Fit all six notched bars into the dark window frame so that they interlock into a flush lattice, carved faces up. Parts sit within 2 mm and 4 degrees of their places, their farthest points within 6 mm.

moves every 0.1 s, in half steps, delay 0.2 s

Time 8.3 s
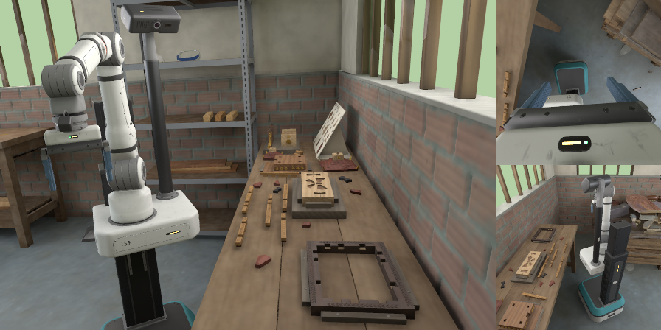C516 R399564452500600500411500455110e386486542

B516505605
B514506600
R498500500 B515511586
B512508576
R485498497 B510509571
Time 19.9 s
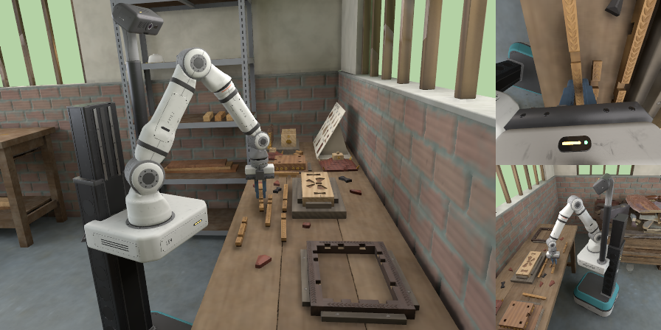C516 R500630591500600500600500497016e448499564

R529440424500556500500
R533460411498558500500
R534480408498558500500
R536494408498560500500
R536498408500560500500
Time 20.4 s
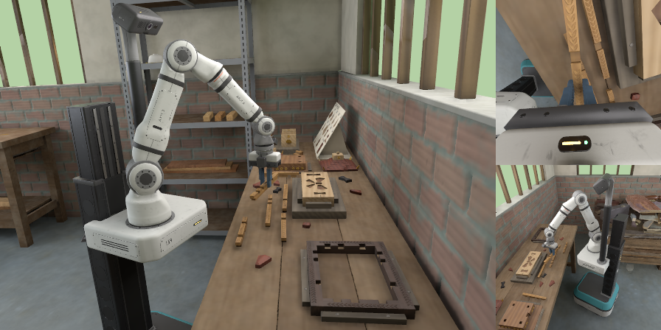C516 R506614575500600501590500457016e441494553

R536500406500558500500
R534500406500558500500
R534500406498558500500
R536500408498560500500
R536500408498560498500
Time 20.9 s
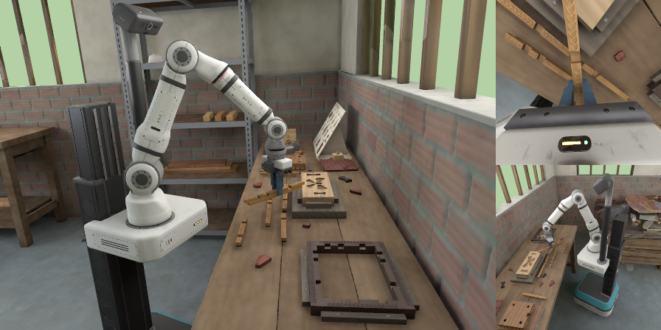C516 R515614549500600501551501414016e446495542

R534500408500558498500
R534500406500558500500
R536500406500558500500
R536500408498558500500
R534498408498558500500
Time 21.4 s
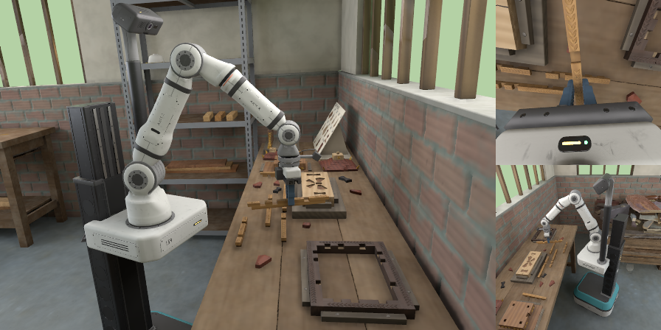C516 R524614525500600501500501400016e453499533

R534498408498560500500
R534500406500560500500
R534500408500558498500
R534500408500558498500
R536500408498558500500
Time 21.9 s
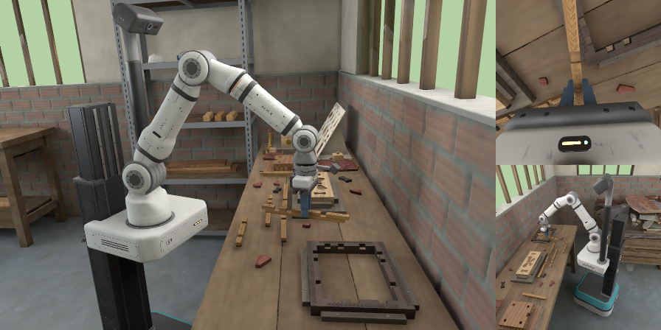C516 R533614501500600501449500414016e460505522

R536500406498558500500
R534500408500558500500
R532500409500560498500
R533506413500560498500
R532512419500558500500
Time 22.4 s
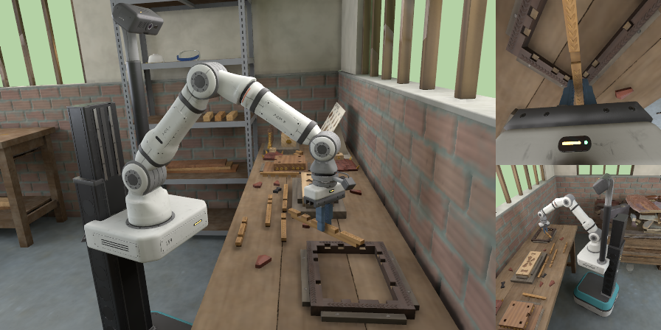C516 R541614479500600500416500446016e466513512

R526524432500558500500
R521534445498556500500
R515540461498546500500
R510538474500532498500
R503534485500518498500
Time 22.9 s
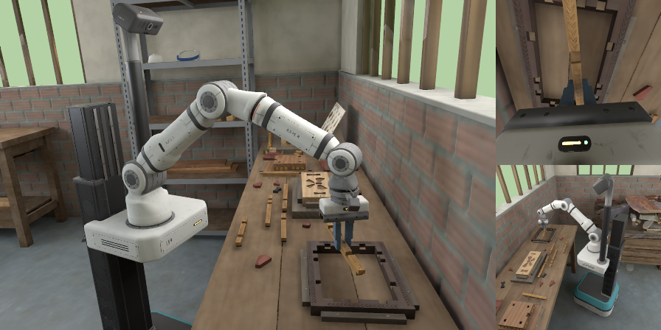C516 R549618460500600500400500496016e473526501

R501528494
R502520498
R500514500
R500506500
hold
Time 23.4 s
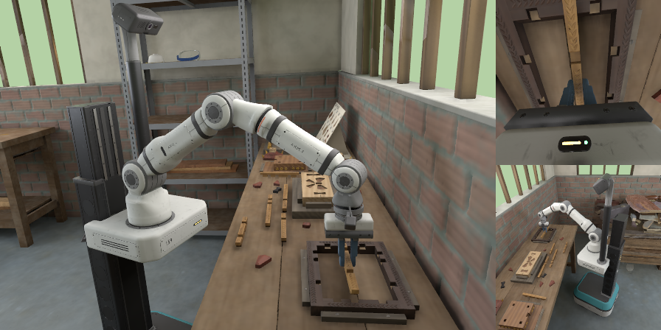C516 R550627456500600500401500512016e476532498

R500500500
hold
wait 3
R500506502
R501514504
R501520504
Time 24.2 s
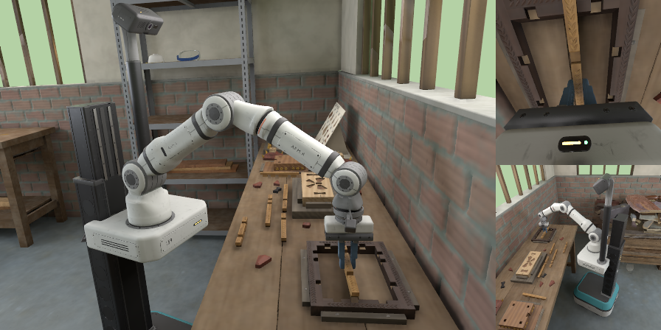C516 R550628456500600500401500512016e477532498

R500520502
R498518500
R498518498
hold
R499510496
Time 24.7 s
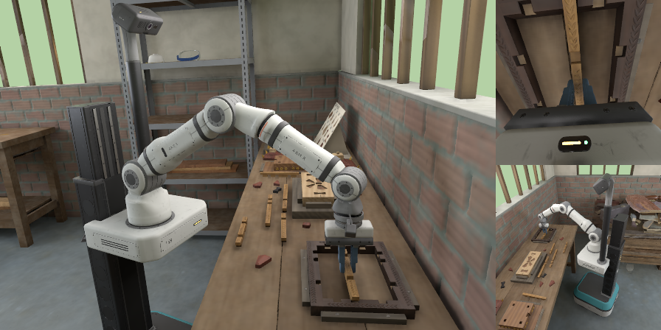C516 R551632456500600500401500512016e478534498

R502508498
R504508499
R503508504
R499508506
R494508503
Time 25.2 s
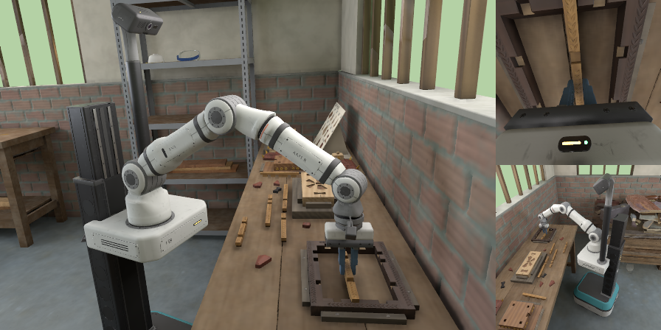C516 R551633456500600500401500512016e478535498

R492508499
R495508497
R499510494
R502514498
R500518502
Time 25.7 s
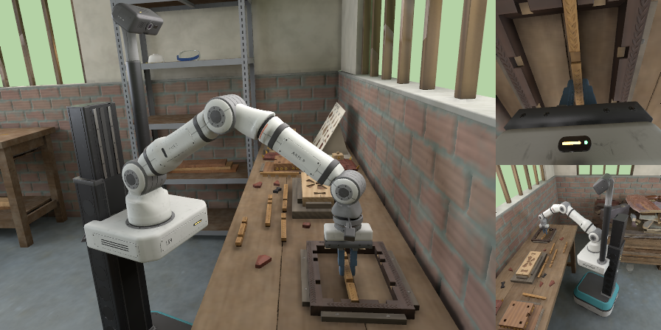C516 R550634456501600500401501512016e478534497

R501522504
R498524500
hold
R498522500
hold
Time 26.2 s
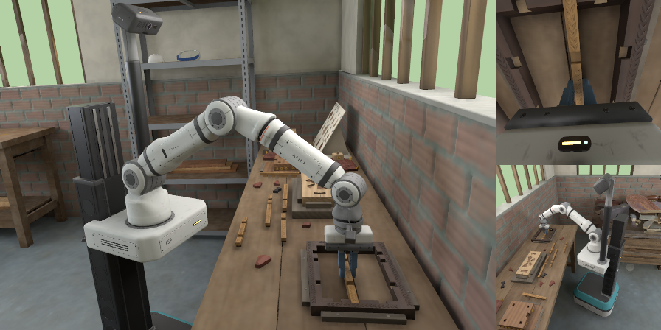C516 R551635456501600500401501512016e478535497

hold
R498510500
R498502500500502502515
R498500500
hold
R500498500500500500500
R500496500
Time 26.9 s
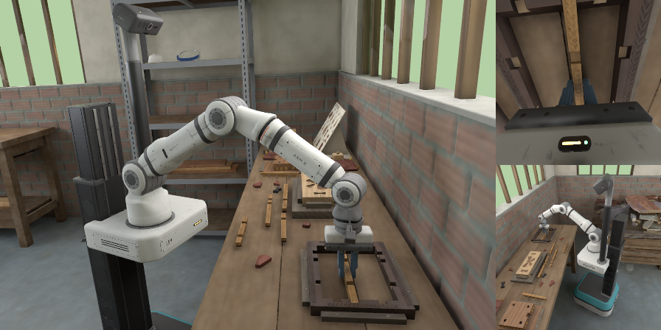C516 R550635456500600500401500512027e478535497

R500492500
R498484500
R495464505
R488446512
R469438530
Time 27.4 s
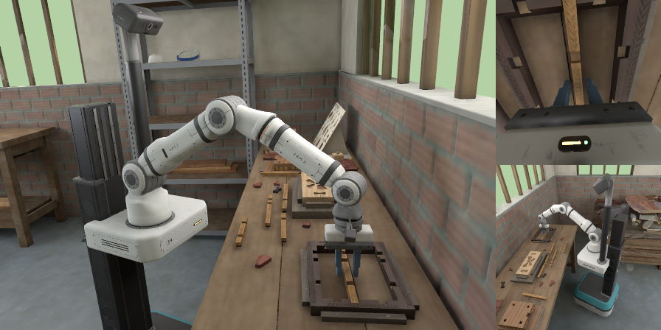C516 R550633456500600500401500512031e477533498

R452446547
R432464565
R422482575
R417494580
R417498580
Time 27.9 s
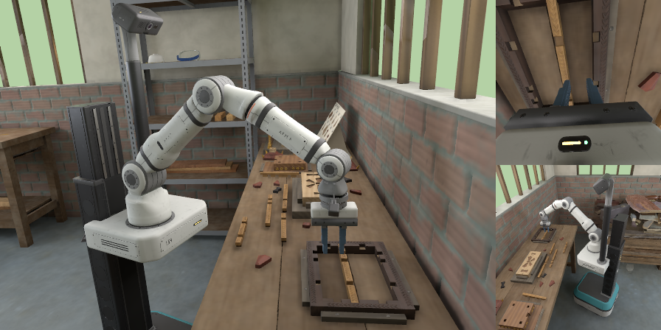C516 R539621467500600500401500512031e466515507

R417500580
R417500580
R417498580
R417498580
R417498580
